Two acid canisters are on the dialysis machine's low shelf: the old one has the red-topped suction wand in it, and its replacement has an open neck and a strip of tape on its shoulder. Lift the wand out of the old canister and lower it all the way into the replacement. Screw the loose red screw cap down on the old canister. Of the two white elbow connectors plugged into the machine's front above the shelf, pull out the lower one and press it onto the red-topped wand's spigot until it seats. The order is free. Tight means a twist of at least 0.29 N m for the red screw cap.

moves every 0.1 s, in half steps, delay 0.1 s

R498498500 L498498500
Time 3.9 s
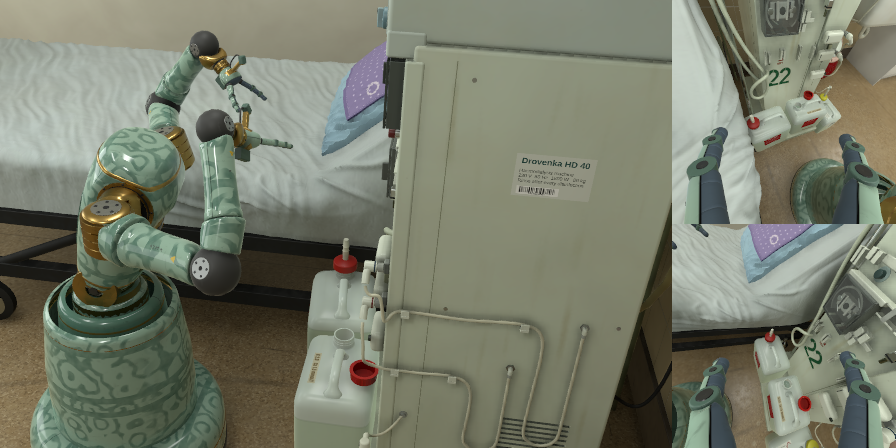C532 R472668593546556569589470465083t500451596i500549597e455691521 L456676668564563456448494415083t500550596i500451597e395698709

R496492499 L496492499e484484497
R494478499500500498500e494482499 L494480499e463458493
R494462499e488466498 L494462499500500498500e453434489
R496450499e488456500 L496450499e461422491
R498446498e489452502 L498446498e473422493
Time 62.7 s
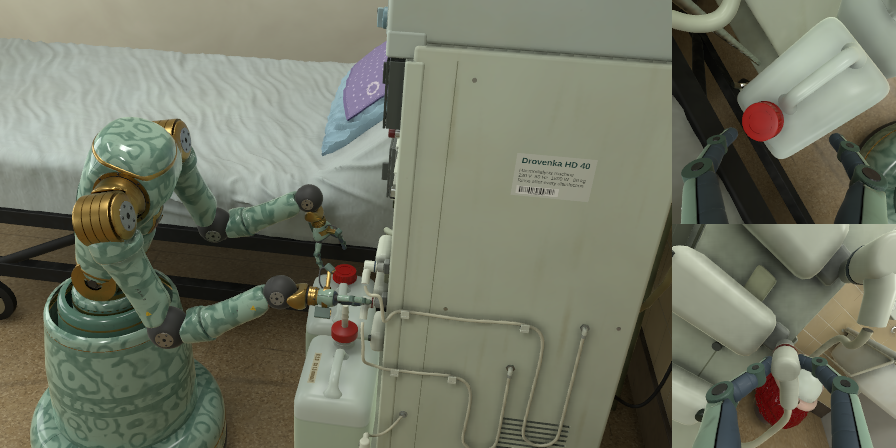C532 R522728551599500485489431428014t500489595i500513596e422754559 L506770651535594497433522429072t500542596i500459597e432753657

R488498500
R485498501
R483498503
R487498502t500531474i500459451
R487500502
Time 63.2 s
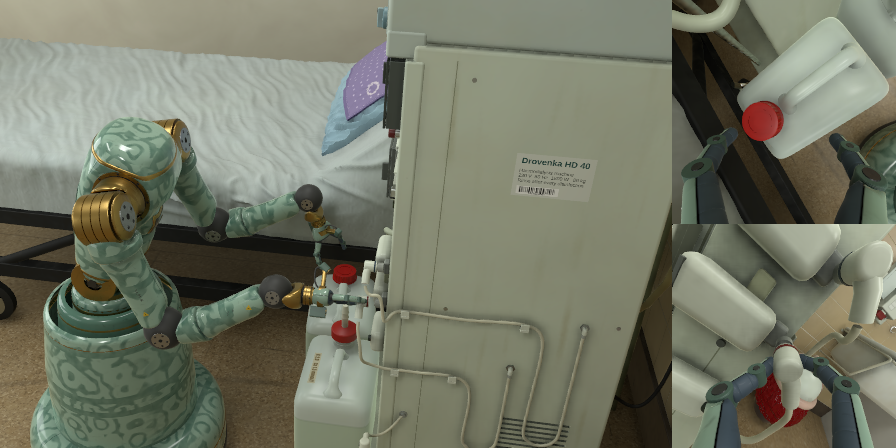C532 R520728551599500485489431428013t500490594i500514596e419755559 L505770651535594497433522429072t500542596i500459597e432753657

R484498501
R475498503498496508500
R468500506495490517500
R471504515490486522500e491500449
R479508523488484528500
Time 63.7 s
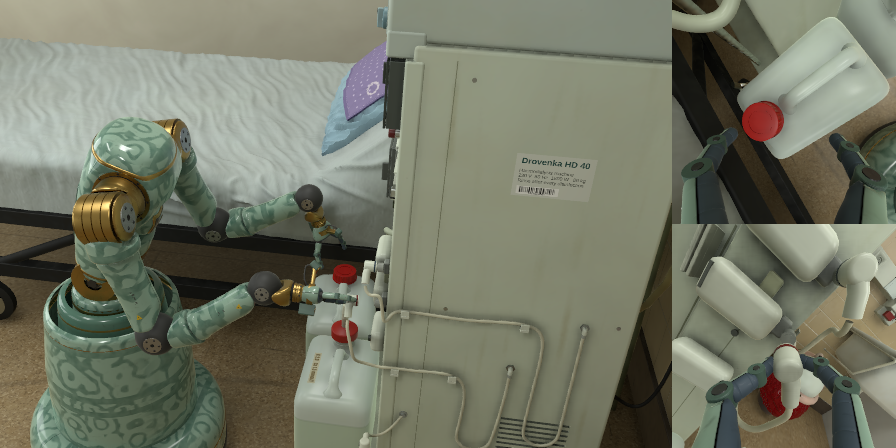C532 R514729553599509491500428431013t500490594i500514596e416755553 L505770651535594497433522429072t500542596i500459597e432753657

R488510528488482530500
R494510529486482530500
R496514530486482532500
R498514530488482532500
R498512530488482532500
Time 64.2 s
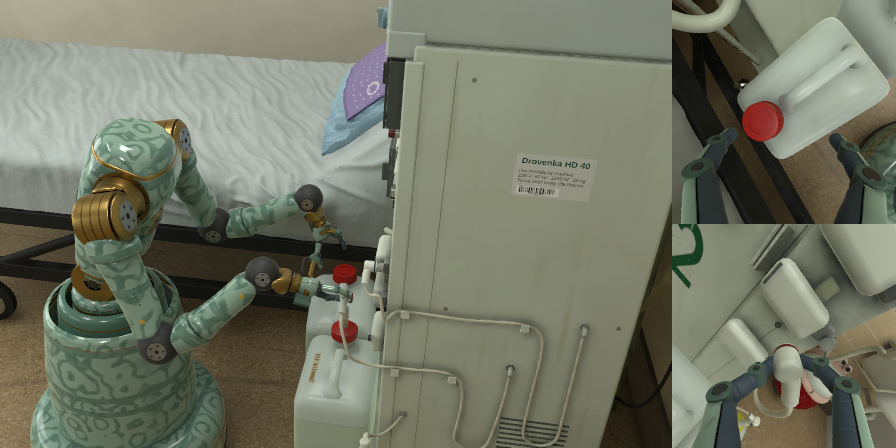C532 R512733561593537504532425443013t500490594i500514596e421752546 L506770651535594497433523429072t500542596i500459597e432753657

R496512532488482530500
R496512532488482530500
R498512530486482530500
R500514533486482532500t500530475i500459450
R500514533488484532500
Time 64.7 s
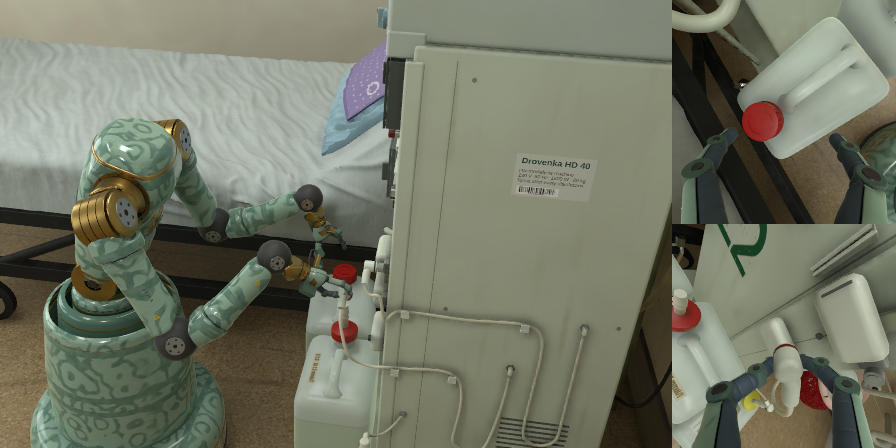C532 R512738570577563512562432460013t500490594i500514596e431748545 L506770651535594497433522429072t500542596i500459597e432753657

R500514535488484530500
R498514534488482530500
R500514535488482532500
R501516535488482532500
R501516537488482530500
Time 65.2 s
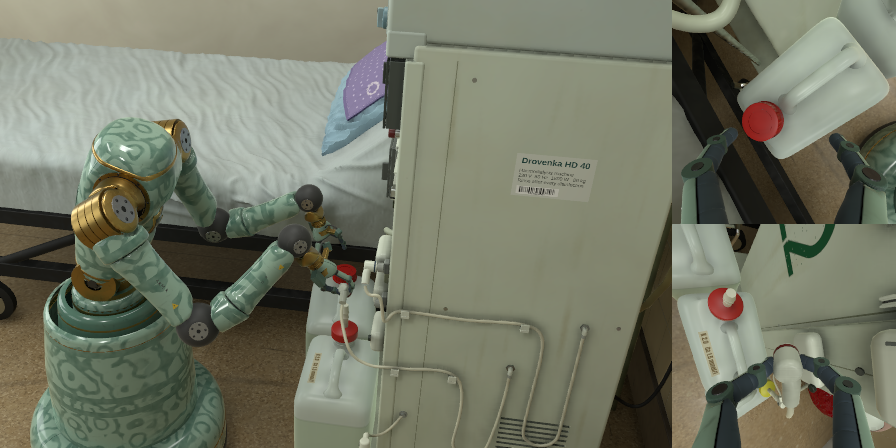C532 R512743579553584514584450478013t500490594i500514596e441741550 L506770651535594497433522429072t500542596i500459597e432753657

R501516537486482530500
R501518537486482532500
R501518537488482532500
R503518539488482530500
R503518539488484530500
